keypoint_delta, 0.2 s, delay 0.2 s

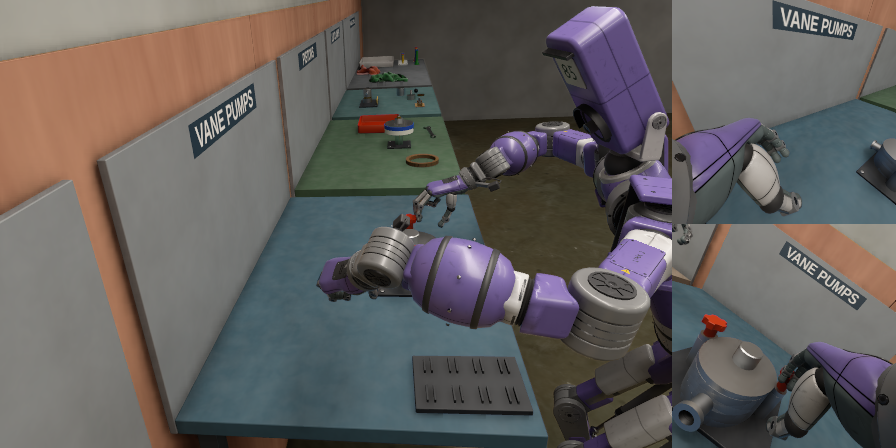R 222 586 1271, -35 94 0, -94 -35 2, 46, tips 15 13 124, 24 77 125, 5 72 123, -10 40 66. L 4 504 799, 23 82 53, 92 0 -40, 53, tips 15 -13 124, 24 -81 126, 6 -81 125, -10 -40 66. Base. Camera 698, -3 42 91, 100 6 0

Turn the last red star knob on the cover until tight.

R458504488511503499495498498t500500500i501503500m501514503r500500500 L499501500504499498495500502t500500500i500500500m500500500r500500499 B500500501
